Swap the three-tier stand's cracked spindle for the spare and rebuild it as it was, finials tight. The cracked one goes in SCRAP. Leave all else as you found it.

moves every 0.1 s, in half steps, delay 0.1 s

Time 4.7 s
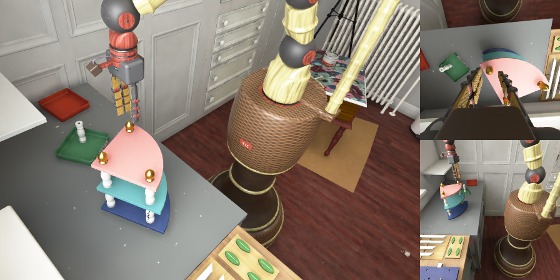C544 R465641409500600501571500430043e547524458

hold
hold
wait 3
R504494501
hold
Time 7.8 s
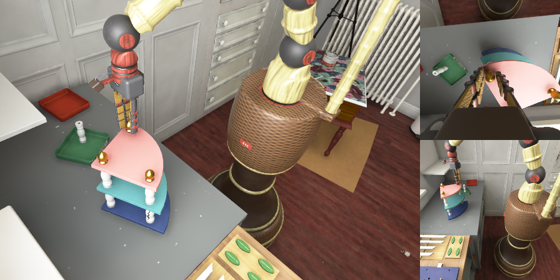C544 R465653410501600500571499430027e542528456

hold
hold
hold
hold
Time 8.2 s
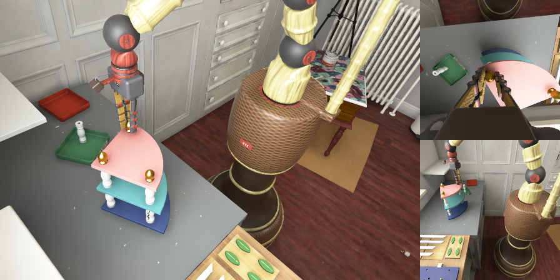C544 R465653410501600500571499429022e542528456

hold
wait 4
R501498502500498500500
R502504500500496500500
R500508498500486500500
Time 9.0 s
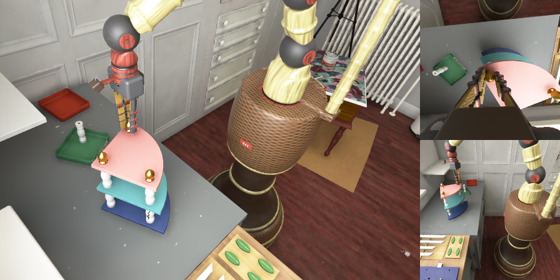C544 R465653410501600500571499430022e542528455

R500508498500470500500
R500508498500450502500
R502508499498428501500
R502506500498420500500
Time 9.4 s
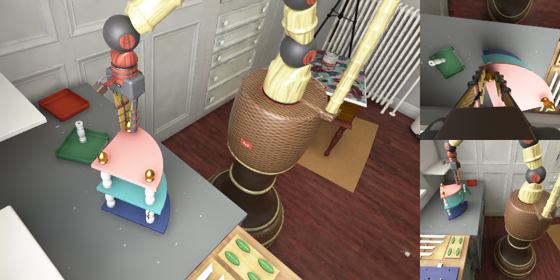C544 R465653410501600500586500449022e542529455

R502504500498426500500
R502502500498442500500
R502500500498460500500
R502500500498478500500
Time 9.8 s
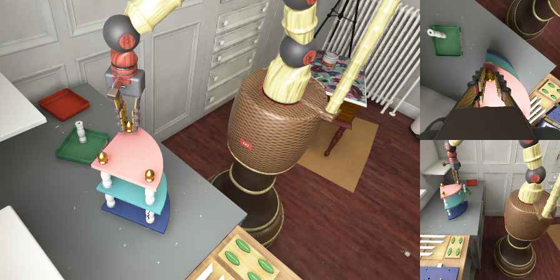C544 R465653410501600500600499492022e542528455

hold
hold
R502500500498484500500
R502500499498464500500
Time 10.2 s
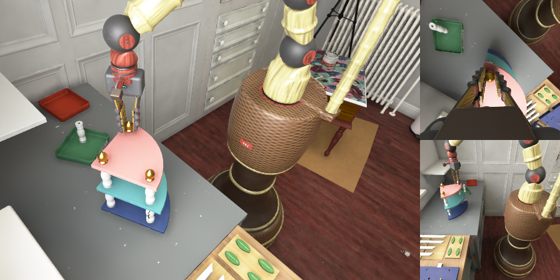C544 R465653410501600500600499499022e542528455

R502500499498434500500
R502500499498408500500
R502500499498390500500
R504500499498384500500
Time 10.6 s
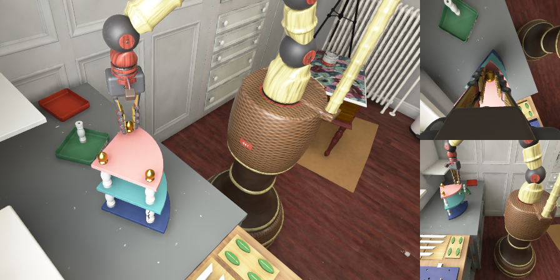C544 R465653410501600500588499547022e542528455

R504500499498382500500
R504500499498380500500
R504500499498380500500
R504500501496382499500
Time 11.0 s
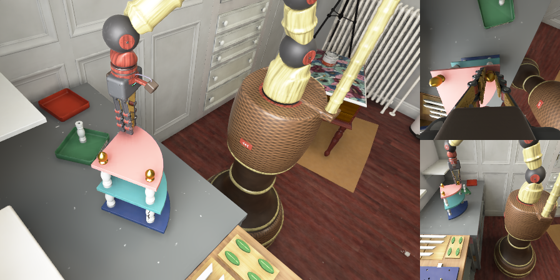C544 R465653410500600501527499596022e542528455

R504500501496382499500
R504500501498382500500
R504500501498380500500
R504500501498382500500
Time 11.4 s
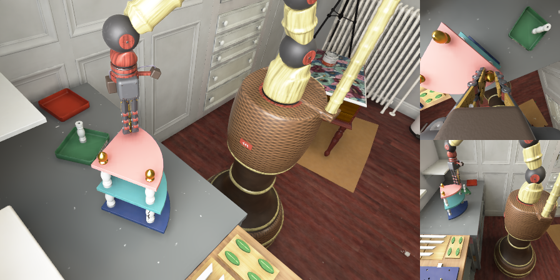C544 R465653410501600500449500586022e542528455

R504500501498382500500
R504500501498382500500
R504500501498380500500
R504500501498380500500
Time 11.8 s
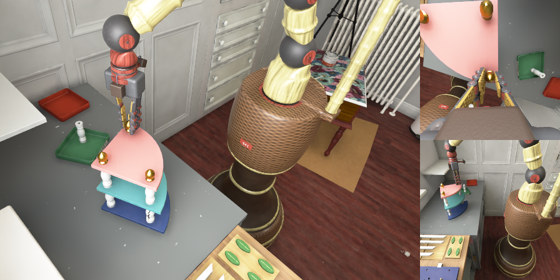C544 R465653410500600500403500523022e542529455

R504500501498382500500
R504500501498382500500
R504500501498382500500
R504500501498380500500
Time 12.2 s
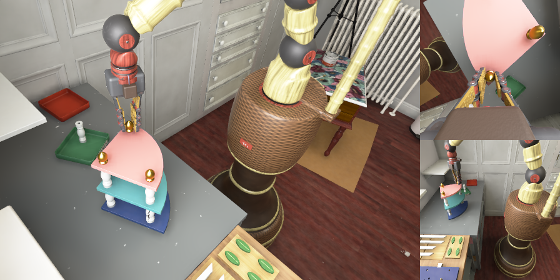C544 R465653410501600500417501445022e542529455

R504500501498380500500
R504500501498382501500
R504500501498392501500
R504500501498406500500
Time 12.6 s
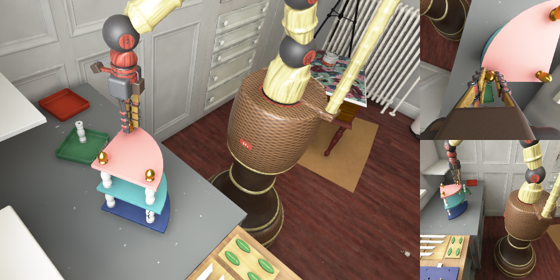C544 R465653410501600500473501404022e542529455

R502500500498430500500
R502500500498454500500
R502500500498478500500
R502500500498492500500
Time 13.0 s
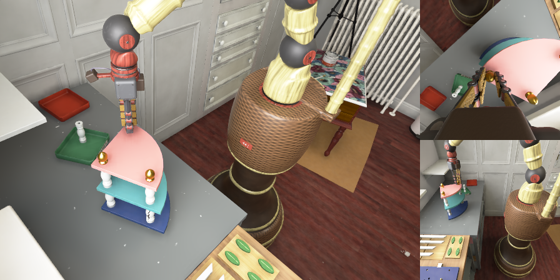C544 R465653410501600501525501403022e542529455

hold
hold
R502500500498500500512
hold
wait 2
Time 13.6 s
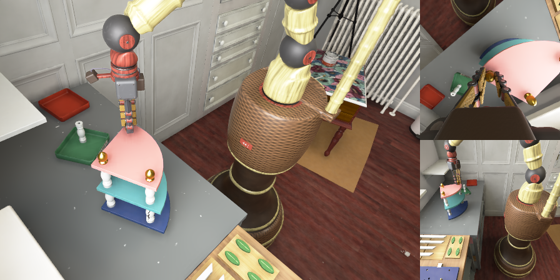C544 R465653410501600501526501404022e542529455

hold
hold
hold
hold
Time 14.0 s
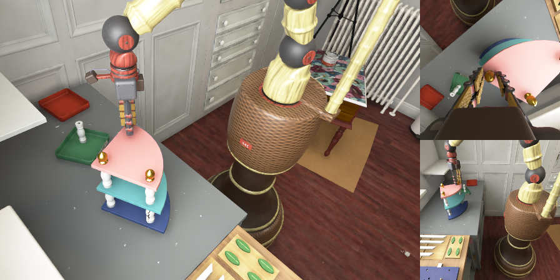C544 R465654409501600500526500404034e542529455

hold
hold
R502496500500508500500
R504496501500522500500
R504496501500546500500
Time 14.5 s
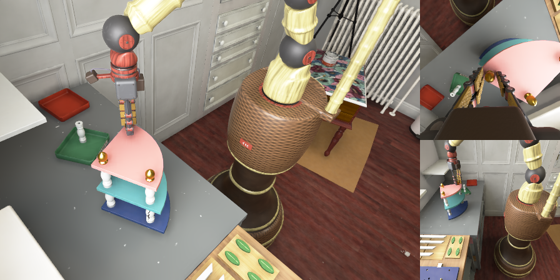C544 R465654410501600500525500403034e542529455

R503496503500574500500
R501496502500596500500
R502496500500608500500
R502496500500612500500
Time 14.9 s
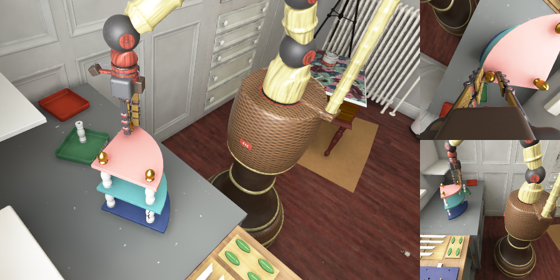C544 R465653410501600500479500402034e543529456

R502496500502614499500
R502496500502614499500
R502496500500614500500
R502496500500614500500
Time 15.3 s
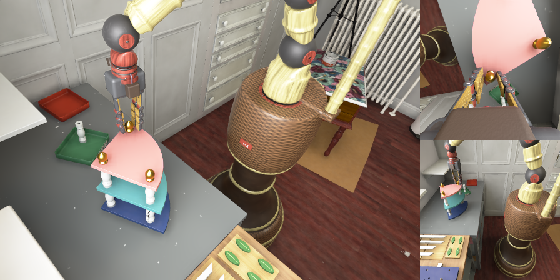C544 R465653410501600500416501445034e543529456

R503496503500614500500
R501496502500612498500
R502496500500612498500
R502496500502614499500
